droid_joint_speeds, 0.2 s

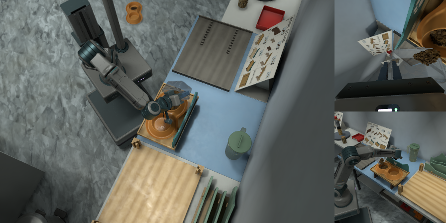R joints 34 26 44 97 51 70 -160, 538 195 261, -7 90 -43, -60 -39 -70, 12. Torso joints 392. Base. Camera 1022 -195 1502, -34 20 -92, 57 82 -4

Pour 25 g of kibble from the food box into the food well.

[-0.12, -0.25, -0.02, 0.06, -0.20, -0.20, 0.05, 1.00, 0.000, 0.000, 0.000, 0.00]
